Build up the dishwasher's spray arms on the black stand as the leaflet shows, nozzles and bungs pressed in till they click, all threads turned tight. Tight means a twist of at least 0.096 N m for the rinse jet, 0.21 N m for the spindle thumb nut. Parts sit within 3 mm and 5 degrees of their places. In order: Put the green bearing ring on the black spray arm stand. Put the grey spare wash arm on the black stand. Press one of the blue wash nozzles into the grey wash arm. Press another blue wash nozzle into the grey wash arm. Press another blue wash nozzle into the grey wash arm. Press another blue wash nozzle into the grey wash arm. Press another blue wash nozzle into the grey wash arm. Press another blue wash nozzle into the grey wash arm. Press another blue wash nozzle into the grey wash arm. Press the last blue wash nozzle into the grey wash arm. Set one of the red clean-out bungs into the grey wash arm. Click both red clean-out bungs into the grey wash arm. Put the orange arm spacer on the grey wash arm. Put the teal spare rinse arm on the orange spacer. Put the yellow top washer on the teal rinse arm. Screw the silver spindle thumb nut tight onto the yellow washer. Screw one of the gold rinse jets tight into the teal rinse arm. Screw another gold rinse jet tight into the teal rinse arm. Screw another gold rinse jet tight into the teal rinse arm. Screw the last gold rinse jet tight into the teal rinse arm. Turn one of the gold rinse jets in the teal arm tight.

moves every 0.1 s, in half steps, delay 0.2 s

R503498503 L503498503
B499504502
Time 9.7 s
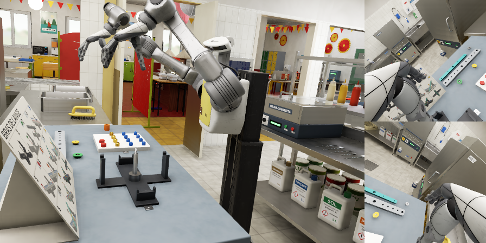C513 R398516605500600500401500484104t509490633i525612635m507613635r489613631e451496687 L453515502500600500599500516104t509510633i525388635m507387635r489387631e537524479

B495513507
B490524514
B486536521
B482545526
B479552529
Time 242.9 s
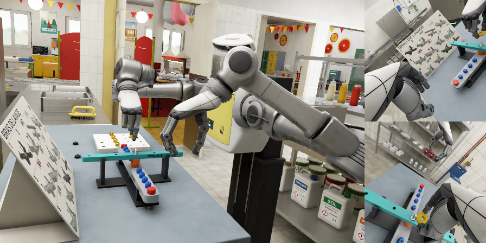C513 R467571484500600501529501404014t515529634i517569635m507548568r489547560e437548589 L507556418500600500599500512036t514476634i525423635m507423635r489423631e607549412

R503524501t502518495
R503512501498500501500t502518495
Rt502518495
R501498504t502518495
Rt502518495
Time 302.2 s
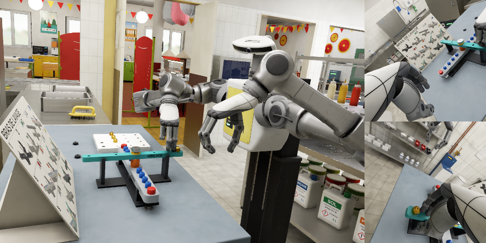C513 R498581497500600500503500400022t515532634i525569635m507569635r489544572e462560598 L530556427500600500599500512036t514476634i525423635m507423635r489423631e631549421

R528498496498496501500
R538498505
R550498507
R552498519500498500500t501506499
R532498535500498500500t502513498
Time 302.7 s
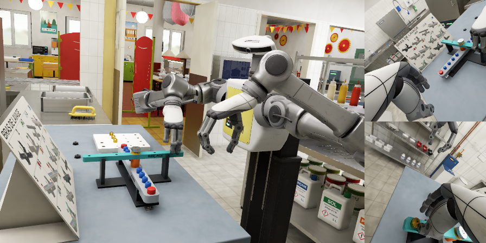C513 R502581492500600500506500400027t515526635i525569635m507569635r489544572e463559592 L529556427501600500599499512036t514476634i525423635m507423635r489423631e630549421

R507498542500498500500t502510498
R496500540499498498500t500502500
R482500526t500499501
R467498510502498499500t500498501
R453500501503498501500m499494499
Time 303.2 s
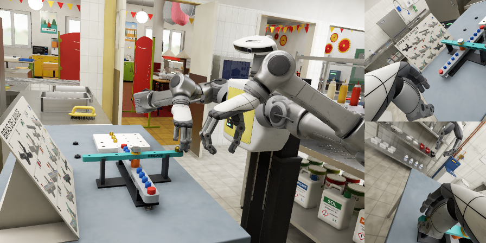C513 R509581499500600500508500400020t516534634i525569635m507571636r489544572e462561596 L530556427500600500599500512036t514476634i525423635m507423635r489423631e631549421

R444500500500498500500t500499500m498490497
R458500490m499490497
R491500476501498502500i498491498m500498499
R514498465i499494499m500501501
R514496465i500499500m500502501
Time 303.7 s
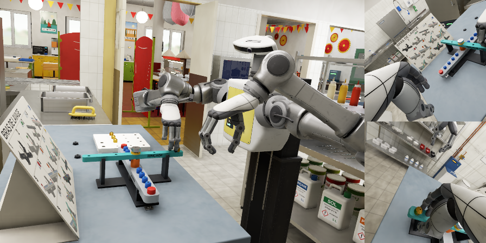C513 R498581499501600500510500401023t515532634i526573636m506568635r489544572e461560601 L530556427500600500599500512036t514476634i525423635m507423635r489423631e631549421

R518498478498498501500i500501500
R525498497m500501500
R533498507500498500500
R544498509499496498500t500503499
R549498522499496498500
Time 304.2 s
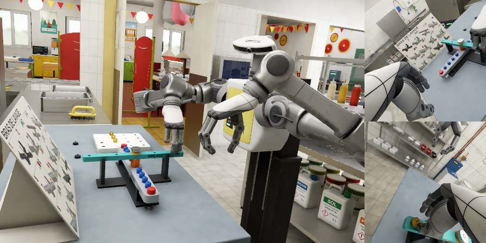C513 R501581492499600500512500401024t515529635i525569635m506569635r489544572e463559593 L530556427500600500599500512036t514476634i525423635m507423635r489423631e630549421

R546498543t501506499
R522496547500500500500t502511498
R498500539t501504499
R478502521499498498500t500499500
R462500506
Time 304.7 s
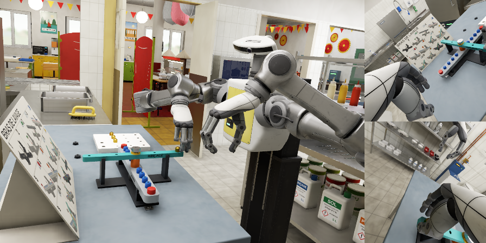C513 R509580498499600500516500401021t516532634i525569635m506570635r489544572e462560596 L531556427500600500599500512036t514476634i525423635m507423635r489423631e631550421

R450500497503498501500
R445500495m499491497
R461498487501500502500m500491497
R495500474i497491499m500498500
R515498467498498501500i499494499m500501501
